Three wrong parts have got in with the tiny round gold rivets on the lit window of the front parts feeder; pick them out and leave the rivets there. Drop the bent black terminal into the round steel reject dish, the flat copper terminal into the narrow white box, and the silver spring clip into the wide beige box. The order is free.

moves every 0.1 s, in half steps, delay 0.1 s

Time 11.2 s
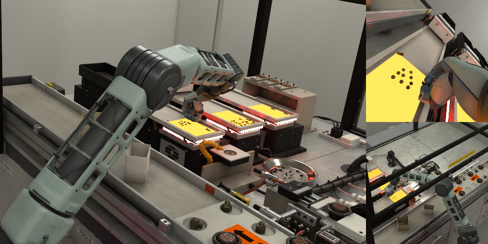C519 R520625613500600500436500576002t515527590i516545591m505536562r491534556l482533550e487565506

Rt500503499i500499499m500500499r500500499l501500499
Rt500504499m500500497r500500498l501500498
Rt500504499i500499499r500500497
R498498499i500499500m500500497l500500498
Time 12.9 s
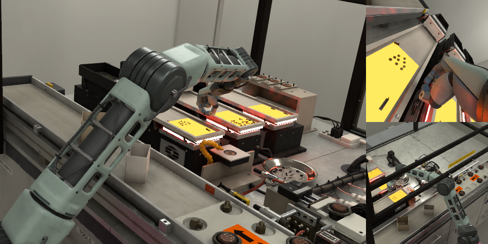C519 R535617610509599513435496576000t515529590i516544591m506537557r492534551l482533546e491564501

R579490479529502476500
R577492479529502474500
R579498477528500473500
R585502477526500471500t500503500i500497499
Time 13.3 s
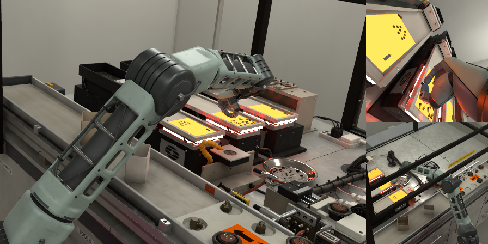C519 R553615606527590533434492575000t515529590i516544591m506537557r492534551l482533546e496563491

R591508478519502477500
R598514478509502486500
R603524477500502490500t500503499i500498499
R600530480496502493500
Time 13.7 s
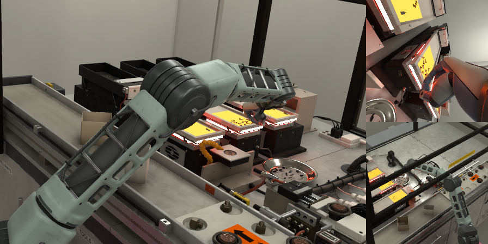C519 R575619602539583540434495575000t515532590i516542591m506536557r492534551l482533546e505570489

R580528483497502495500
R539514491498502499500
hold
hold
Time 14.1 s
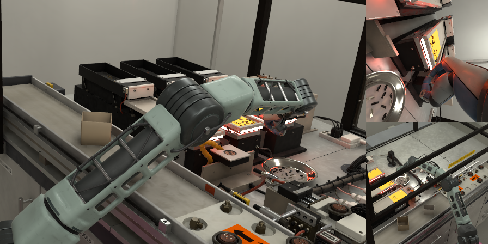C519 R586623600540583538435497576000t514532590i516542591m506536557r492534551l482533546e511577492

R498496499497498497500
R500496498492498494500
R500494498487496489500
R498492499484494483500
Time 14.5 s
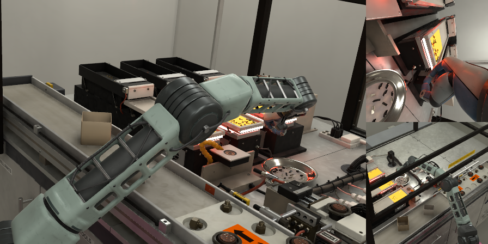C519 R586623599544583534434504575000t514532590i516542591m506536557r492534551l482533546e509577494

R499492496478494479500
R501490496475494475500
R501490496473494476500
R501492496473492476500
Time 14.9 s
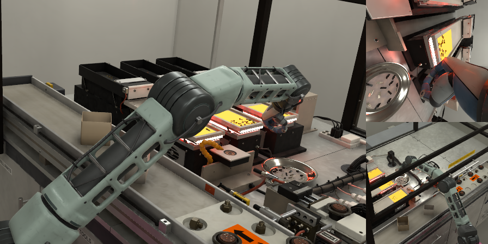C519 R588621598556580522433529568000t514532590i516542591m506536557r492534551l482533546e505575500

R501492496473492474500
R501492496473492474500
R501492496473492474500
R501492494473492474500
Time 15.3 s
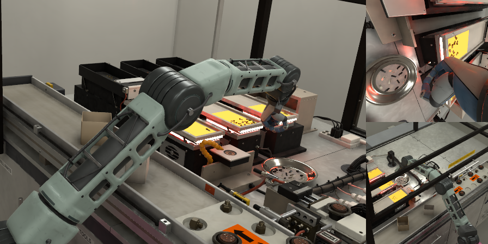C519 R589620597570571511437554556000t514532590i516542591m506536557r492534551l482533546e500574506

R501492494473492474500
R501492494473494474500
R501492496473494476500
R501492496473492476500
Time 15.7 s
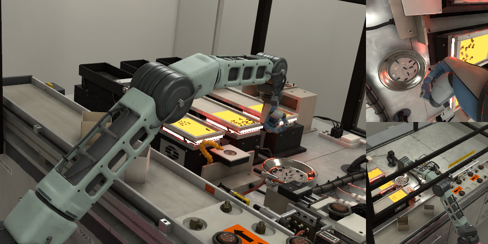C519 R590618595582557502447575539000t514532590i516542591m506536557r492534551l482533546e494573511

R502494493473492476500
R502494493475494475500
R501496496478494479500
R499494496482494484500
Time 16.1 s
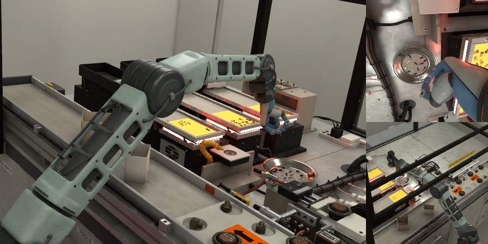C519 R591617594591542498459589521000t514532590i516542591m506536557r492534551l482533546e489572516

R501494494487496487500
R499496496492498492500
R500496498497500495500
R498498500500500498500
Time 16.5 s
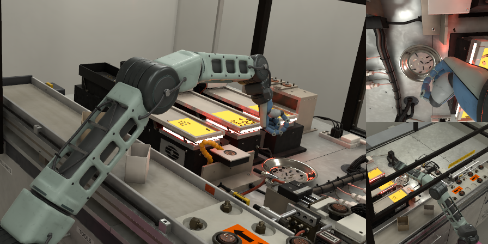C519 R591616593593535497465593514000t514532590i516542591m506536557r492534551l482533546e487572517

hold
hold
Rt500495502i500499500m500499500r500499501l501500501
Rt501500501i500502501m500500501r500500501
Rt500496502
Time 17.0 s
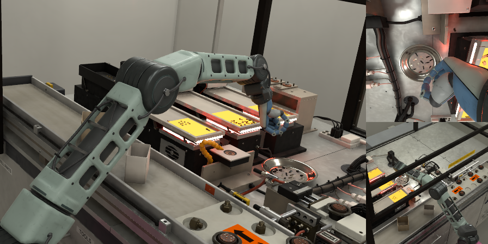C519 R591616594593536497465593514000t514530591i516542591m506536557r492534552l482533547e487572517

Rt500495502i500502501r500500501l500500501
Rt500495502i500502501m500500501
Rt500495502i500502501r500500501
Rt500496502i500502501m500500501r500500501l500500501
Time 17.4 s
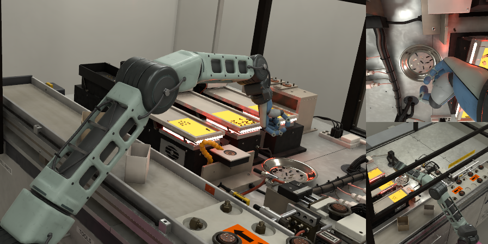C519 R591616594593536497465593514002t515526593i516544592m506536559r492534553l482533548e487572517

Rt500496502i500502501m500500501
Ri500502501r500500501
Rt500497502i500502501m500500501r500500501l500500501
Rt500497501i500502501m500500501
Rt500497501i500502501m500500501r500500501
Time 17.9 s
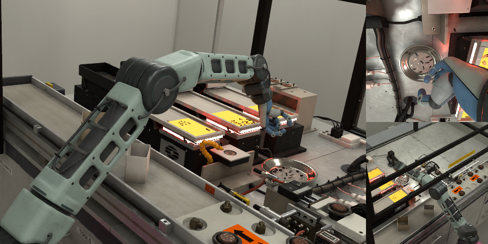C519 R591616594593536497465593514011t515519596i516548594m506536560r492534554l482533549e487572517

Rt501497501i500502501l501500501
Rt512502503i500508504m499500506r500500502
Rt532520498i501533507m498509528r500499513l501499505
Rt540539486i504558496m498545544r497520540l498505523
Rt529551472i506555486m498582524r493563540l490532536
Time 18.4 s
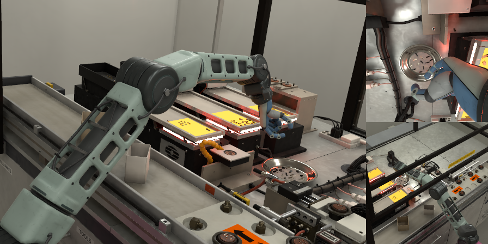C519 R591616594593536497465593514017t546535596i517583602m504547592r491534574l484533558e487572517

Rt502552466m500581494r494587509l482563520
Ri503512490l486563498
Rt489516489i501507493
Rt492504499i501505495m500505496r500507493l501510493
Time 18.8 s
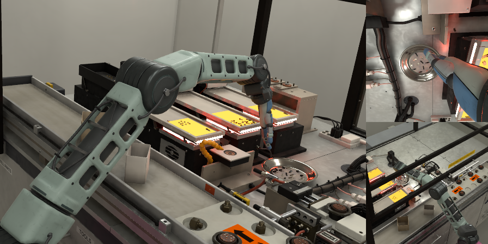C519 R591616594593536497465593514024t551586562i522617585m503627587r485620584l466600576e487572517

Rm500502498l501502497
R498500500500502502500t497501501r500501499
R497506503499506506500l500501499
R495512505499508513500m500499500l500502497
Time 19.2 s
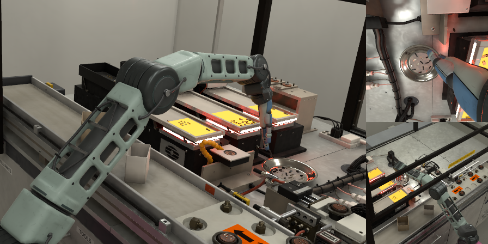C519 R591617594593538495463592515024t547587563i523620582m503627588r485622582l467600575e488573518

R491520506500512516500m500499500
R493528506501516520500m500503496
R495538505499516523500t501500500
R498542500499516521500
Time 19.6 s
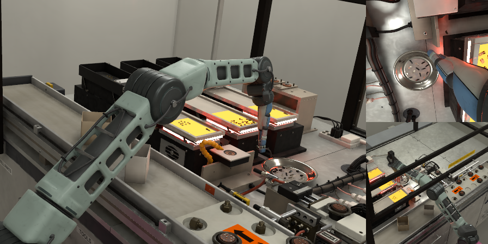C519 R590624595585551486452585519023t547587563i523620582m503626590r485622582l467601575e493582522

R500544498500514518500
R501542496500512516500t498501500
R501536494499510513500t497501500m500499500
R501528496500508508500m500502497
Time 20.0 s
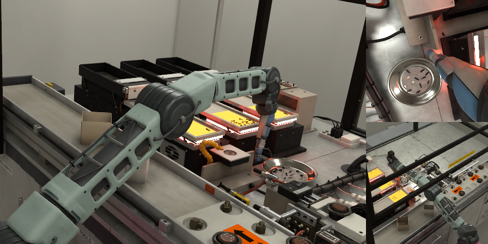C519 R589634594576561478444579524023t546587563i523620582m503626590r485622582l467601575e499590525

R501518496501506506500t499500500m500503496
R499510496t501500500
hold
Rt501500500
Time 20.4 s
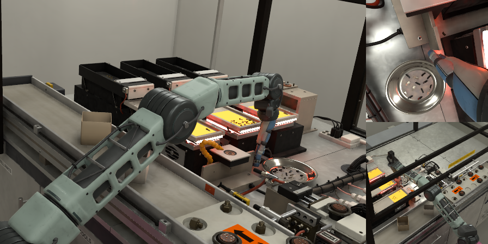C519 R590637594574563476442577526023t546587563i523620582m503626589r485622582l467601575e500591525

hold
R500496498t501500500
R503496497t500500499
R507496496501500498500t499500500
R509498494503500495500t497501500
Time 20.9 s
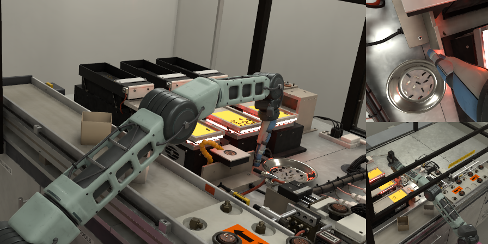C519 R591637594574563477443578526024t548587562i523620582m503626589r485622582l467601574e500592525

R509496494t499500500l499502498
R509496494503500497500t498501500m500499500
R509498494503500497500t501500500m500503496l499502498
R509496494l500502498
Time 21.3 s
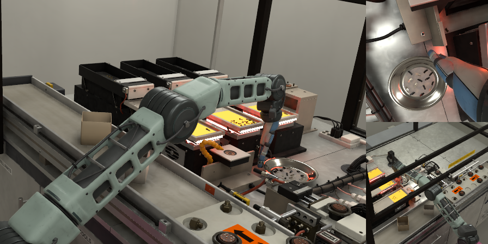C519 R593637592576561478445578528022t546588562i523620582m503625591r485622582l466603572e500590523

R507498496501502498500m500505494l500502498
R509498494503502495500t501500500l500502498
R509496494503500495500m500503495
R509496494503500495500t499500500m500502496
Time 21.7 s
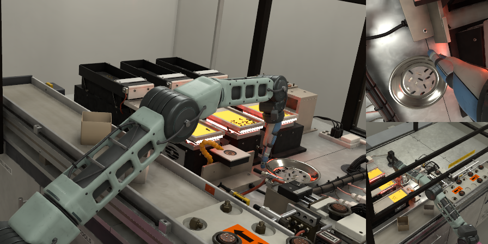C519 R595637591577560479447579530024t547587562i523620582m503628587r485622582l466605570e501589522

R509498494m500502496l500499500
R509496494503500497500t499500500m500502496l500499501
R507496496t501500500m501502495l500499501
hold
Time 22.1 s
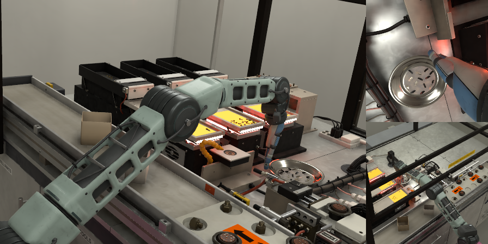C519 R597637591578559480448580531025t546587562i523620582m504630585r485622582l466604571e501589521

R500498498m500500499
Rm500499502
Rm499498504
R501498498500500498500m500499502
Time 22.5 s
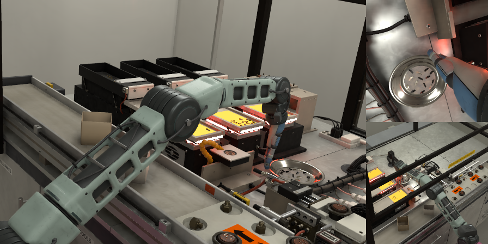C519 R597637590578559480448580531025t547587562i523620582m504629585r485622582l467604571e501589521

R503498497501500498500
R507496496503502495500
R511496495505502495500
R512498497
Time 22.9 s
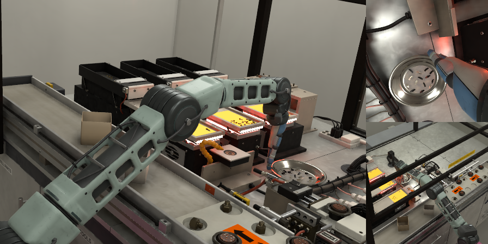C519 R599636590580557480451580533025t547587562i523620582m504629586r485622582l467604571e501588520

R510498498503500497500
R502496500
R494488499
R487486499500502498500
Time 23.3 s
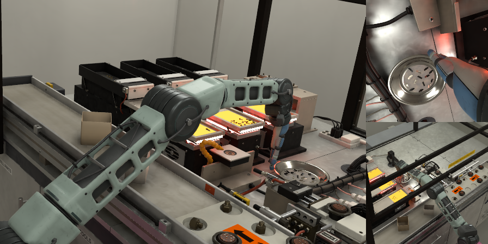C519 R600636590580556481452580534025t547587562i523620582m504629586r485622582l467604571e501587520

R485482497500510498500
R484478494500518500500
R481472488500524500500
R476464485500530500500
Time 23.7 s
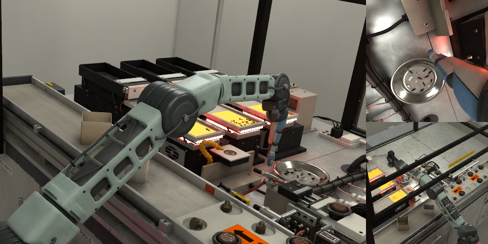C519 R597632588578556471457581540025t547587562i523620582m504629586r485622582l467604571e499585521

R472462486500534502500
R470466487500536502500
R468466485502536501500
R466468486502536501500
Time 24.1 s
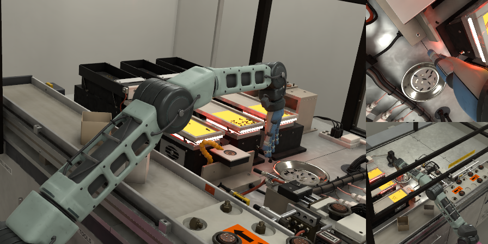C519 R590624585567557453467580551025t547587562i523620582m504629586r485622582l467604571e496584522

R464470486501536504500
R462474487501536504500
R462476487503536503500
R460478489503536503500
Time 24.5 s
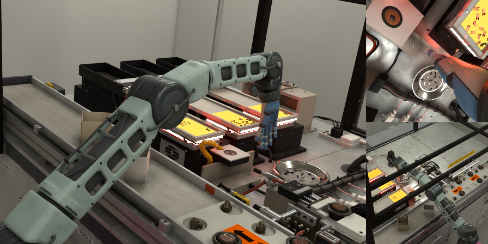C519 R582619581550560438481578559025t547587562i523620582m504629586r485622582l467604571e493582523

R461480491501536506500
R461484491501536506500
R459488491501536506500
R457488492501536506500
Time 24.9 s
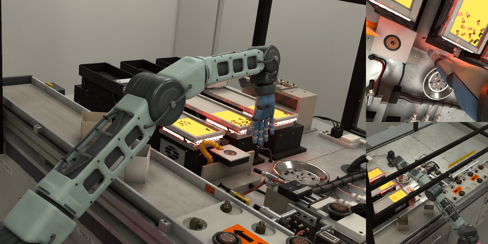C519 R573616579529562427494577564025t547587562i523620582m504629586r485622582l467604571e491581524

R459492493501534506500
R460492495499536506500
R458494498500536508500
R459498500500536508500
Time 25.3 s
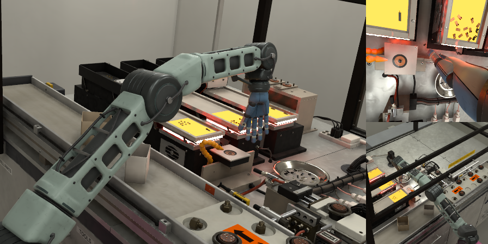C519 R563615578506564423508577564025t547587562i523620582m504629586r485622582l467604571e489580524

R461498499499536506500
R461502501499536504500
R460506504499534504500
R461508508499532504500
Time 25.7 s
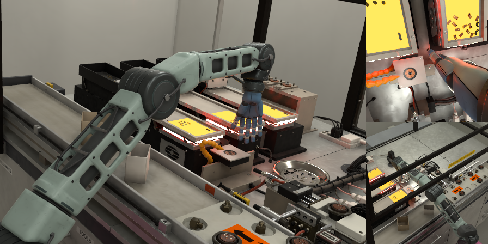C519 R554616579482563424521577560025t547587562i523620582m504629586r485622582l467604571e487578524

R464510511499530502500
R466512512498528500500
R470514513498524500500
R473514515498520500500
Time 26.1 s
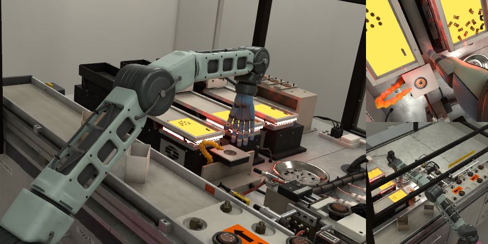C519 R546619582466562429532579553025t547587562i523620582m504629586r485622582l467604571e484577525

R477514514498516499500
R482512512498514499500
R486508510500510498500
R491506506500506500500
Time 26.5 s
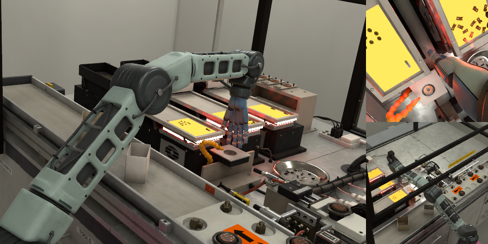C519 R542622585459561432538579548025t547587562i523620582m504629586r485622582l467604571e483577526

R494500501500502500500
hold
hold
hold
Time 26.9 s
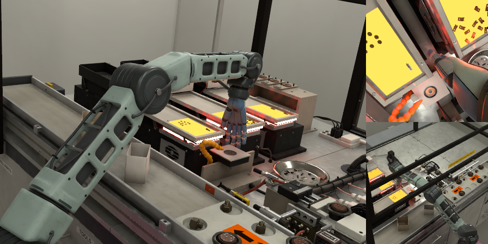C519 R542623585459561432538579547025t547587562i523620582m504629586r485622582l467604571e483577526

R498500500500502500500
R495504503500506502500
R493510506499510502500e498508511
R493514506499512502500
R492518508500512502500
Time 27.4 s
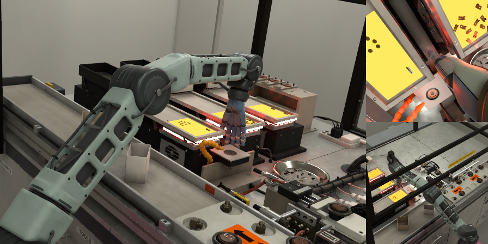C519 R541625587453560435540580544025t547587562i523620582m504629586r485622582l467604571e482578528

R491522506500512502500
R493528506500510500500
R499530504501506498500
R502528500501500496500
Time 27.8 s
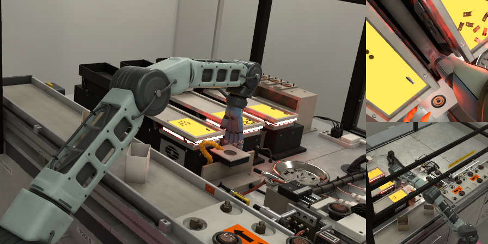C519 R540631588449560438543580542025t547587562i523620582m504629586r485622582l467604571e482579529

R505524497501496496500
R505520495501494496500
R505516495503492495500
R505512497503492495500
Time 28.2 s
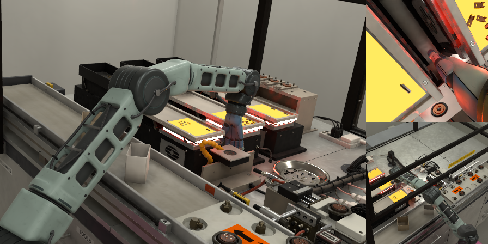C519 R541636587453562437544578544025t547587562i523620582m504629586r485622582l467604571e482578528

R505510497501494496500
R503508497
R501504496500498498500
hold
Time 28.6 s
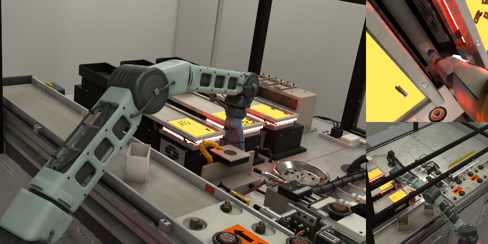C519 R542639587457563436544577546025t547587562i523620582m504629586r485622582l467604571e481578528

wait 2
R500498500
R500500500
R498504500
R498504500
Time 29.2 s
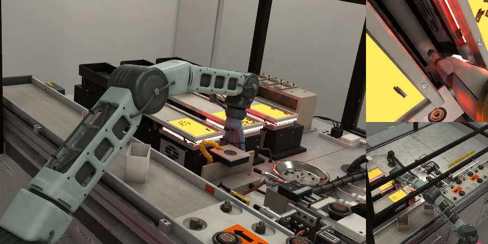C519 R543639587457563436544577546025t547587562i523620582m504629586r485622582l467604571e481578529

R498504500
R500502498
R500502498
R498498499
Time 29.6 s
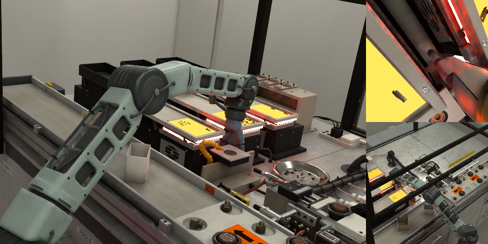C519 R543640587457563436544577546024t547587562i523620582m504628586r485622582l467604571e481578529

hold
Rm499500499
hold
hold
hold
